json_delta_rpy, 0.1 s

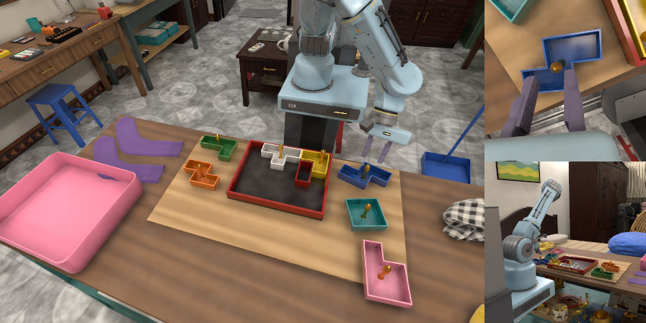R 451 224 97, 47 -12 -87, -26 -97 -1, 31. Base. Camera 1033 124 625, -62 -30 -72, -36 93 -8

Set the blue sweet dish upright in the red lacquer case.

{"arm": {"position": {"x": 0.7, "y": -0.6, "z": -1.8}}}
